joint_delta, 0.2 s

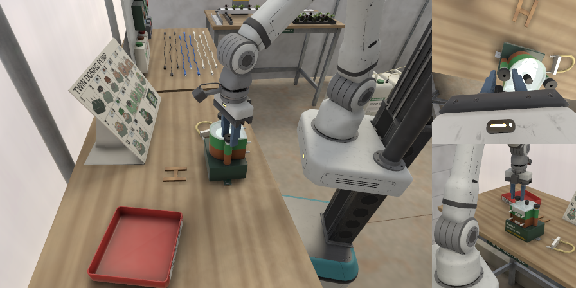R joints -37 15 113 0 52 0, 423 275 160, 1 0 -100, 61 -79 1, 35. Torso joints 484. Base. Camera 388 801 575, 10 -76 -64, -99 -16 3

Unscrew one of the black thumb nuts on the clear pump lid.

R501501499500503794500 B500500500
